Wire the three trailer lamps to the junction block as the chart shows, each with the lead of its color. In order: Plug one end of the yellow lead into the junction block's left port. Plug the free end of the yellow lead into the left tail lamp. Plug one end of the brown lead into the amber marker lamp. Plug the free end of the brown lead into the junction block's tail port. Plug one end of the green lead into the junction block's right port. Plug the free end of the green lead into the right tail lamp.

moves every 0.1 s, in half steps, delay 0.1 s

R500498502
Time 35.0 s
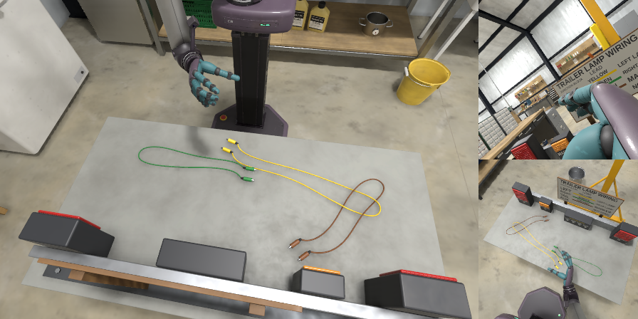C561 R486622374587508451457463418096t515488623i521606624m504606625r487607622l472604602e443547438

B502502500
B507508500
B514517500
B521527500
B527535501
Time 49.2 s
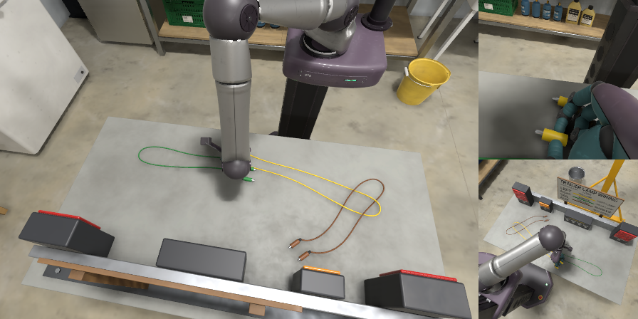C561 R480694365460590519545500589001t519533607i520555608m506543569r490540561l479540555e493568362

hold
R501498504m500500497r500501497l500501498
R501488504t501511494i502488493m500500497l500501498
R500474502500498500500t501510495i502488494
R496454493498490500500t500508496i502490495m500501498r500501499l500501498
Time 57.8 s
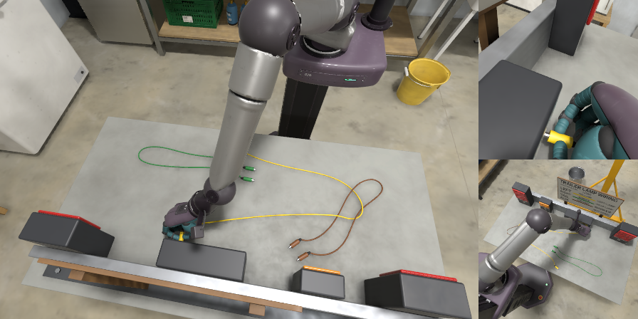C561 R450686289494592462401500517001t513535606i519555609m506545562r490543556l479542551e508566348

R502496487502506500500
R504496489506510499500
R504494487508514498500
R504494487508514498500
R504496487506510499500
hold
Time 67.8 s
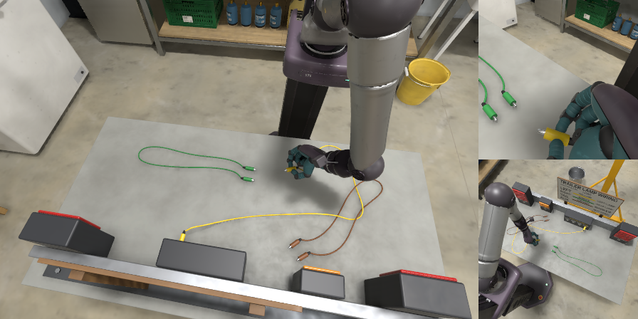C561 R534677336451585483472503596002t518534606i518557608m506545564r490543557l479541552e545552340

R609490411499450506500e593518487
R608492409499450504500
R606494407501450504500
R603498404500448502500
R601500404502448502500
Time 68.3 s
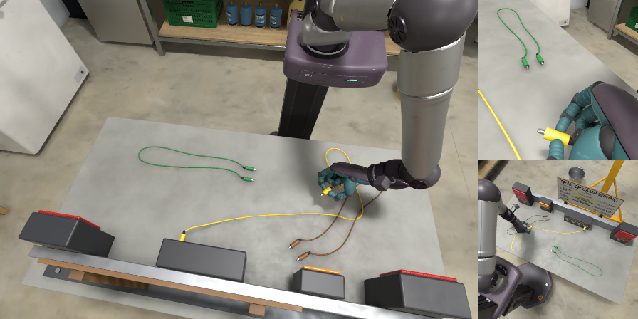C561 R556675316456584467441501581002t518534606i518557608m506545564r490543557l479541552e563556337

R599504403502446502500i501495497l500501500
R596508399504446499500t500503498i502494496m500500499l500501499
R593516396506444499500t500504498i502493496r499500499
R587522395507444496500t500505498i501492496
R577530397509446496500t500506497i501492495
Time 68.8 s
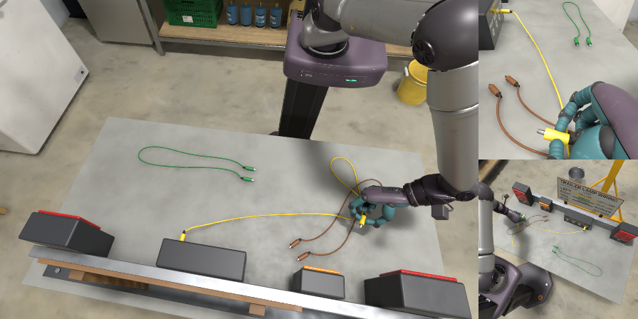C561 R577677295471585456415499553001t518534606i520556608m506545564r490543557l478542551e575563336

R568532403509450494500i501492495
R554534414509456494500m500501499
R543530428509462494500
R528524447507472495500
R519516464505480497500
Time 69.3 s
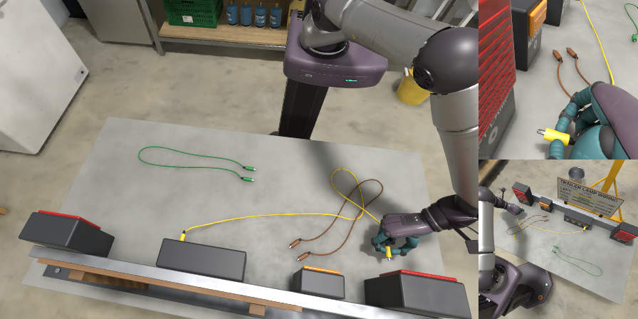C561 R590684277488589456403499524002t517534606i519556607m506545563r489543556l478542551e580573333

R510508480502488498500t501505497i501493496r500501499
Rt500502499i500495498
Ri500496498m500499501
Rr500500501
hold
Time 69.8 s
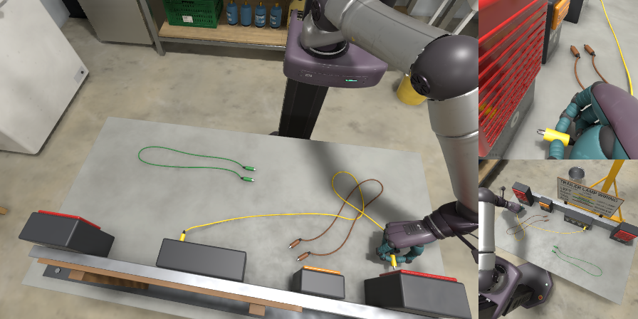C561 R592686273492590457402500517002t517534606i518556608m506545563r490543556l478542551e580576333

Rm500500501l500500501
hold
hold
R496498503
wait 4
R496498493500506500500
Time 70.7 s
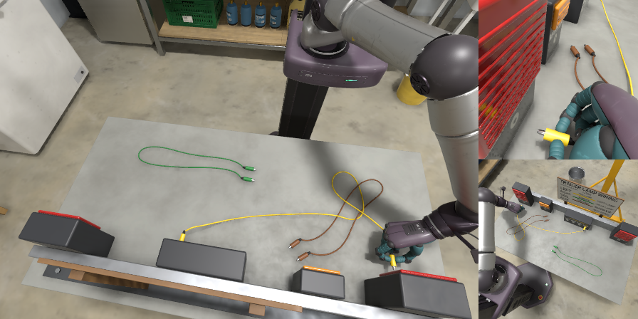C561 R592686273492590457402500517002t517534606i518557608m506545564r490543557l478542552e580576333

R494498481498512500500
R494498473498516500500
R494500473498518498500
R495498475
R494498481
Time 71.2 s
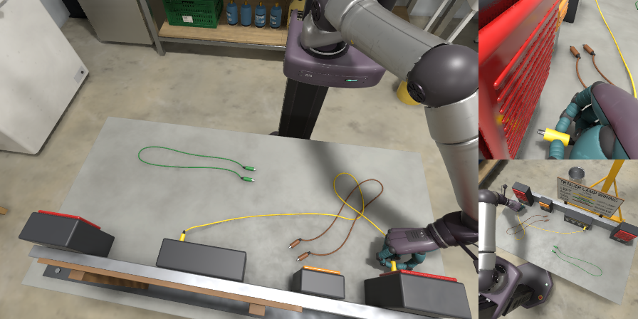C561 R591686268489589457403500526002t517534606i518557608m506545564r490543557l478542552e580580332

R495498485
R496498489
R496498491
R495498493
R495498493
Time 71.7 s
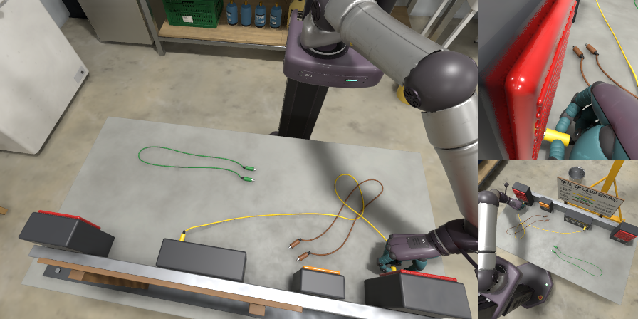C561 R591686265488589457404500527002t517534606i518557608m506545564r490543557l478542552e580582331

hold
Rt502503498i501495497
Rt502504498i501494496m500500499r500500499l501500499
Rt502505498i501493496
Rt502506497i501492496
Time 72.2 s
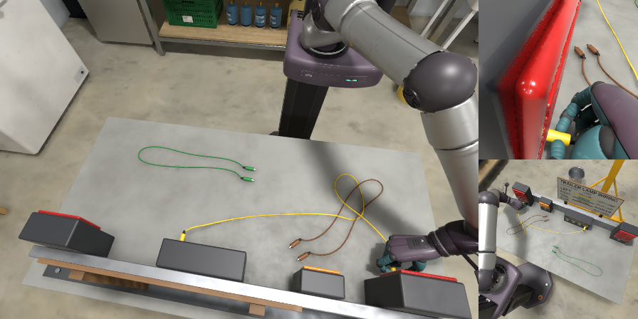C561 R590686265488589457404501527001t517534606i519556607m506545564r490543557l478542552e580583331

Ri502492496
hold
R497496496500502500500t503511494i503488492
R497496495t504515492i503484490
R496496493500504500500t504516491i503484489
R494496491t504517491i504483490
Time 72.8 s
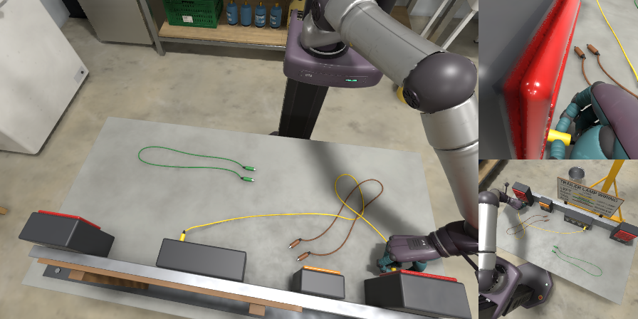C561 R591686264488589457404500528001t517534606i519556607m506545563r490543556l478542551e580583331

R494496489i504483489
R493496487498502500500
R493496487
R493496485
R493496487
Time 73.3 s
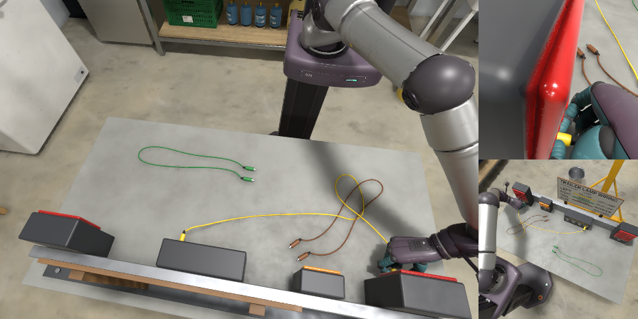C561 R590686263487589457404500529001t516534606i519556608m506545563r490543556l478542551e580585331

hold
R495496495
R496498499
R497498505
R498498509
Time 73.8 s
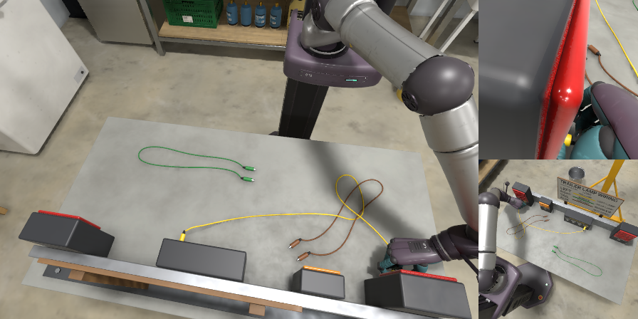C561 R590686263487589457404500529001t516534606i519556608m506545563r490543556l478542551e580585331

R498498511
R498498511
hold
hold
hold
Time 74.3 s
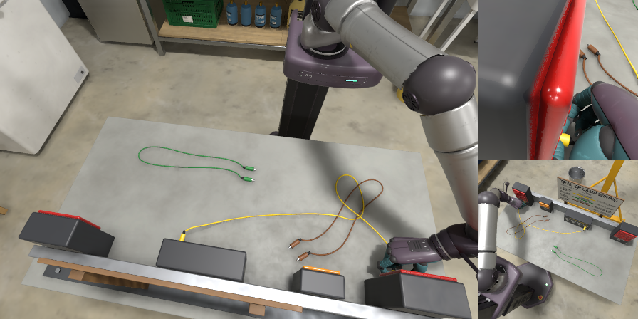C561 R590686263487589456404500529001t517534607i519555608m506545563r490543556l478542551e580584331

R498498502
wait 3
R498498502
hold
hold
Rt504518489i504484489
Rt503513493i503488493
Rt501504498i501496498
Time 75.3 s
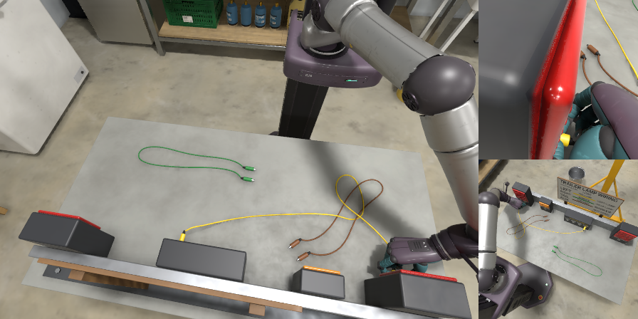C561 R590686263487589457404500529001t517534607i519555608m506545563r490543556l478542551e580584331

Rt500499500i500501500
Rt500496502i500503500
Rt500494501i499506499m500500501
Rt500491499i499511499m500499505r500500503l500500503
Rt500494499m500500506r500500504l500499503
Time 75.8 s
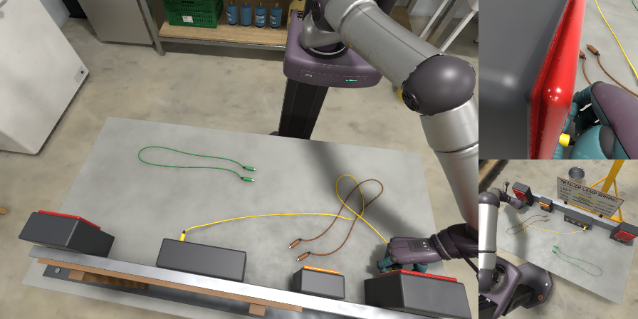C561 R590686263487589457404500530006t517530608i518559608m506545563r490543556l478542551e580584331

Rt500499499i499505500m500500506r500496505l501498506
R499494504m500500506r500498506l500499503
R499482515m500499505r500500503l500500503
R498468529r500501503l500500502
R489452549498502500500t500501500r500500502
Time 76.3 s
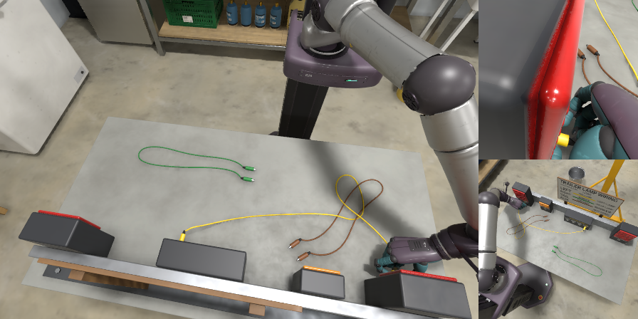C561 R590685264487589457404500530014t517526607i517567607m506544572r490541563l478540557e580584331

R475446568495506503500m500500501
R456450584493512504500l500500501
R439460594489516506500r500500501
R424472599489518506500l500499501
R415482597487520507500
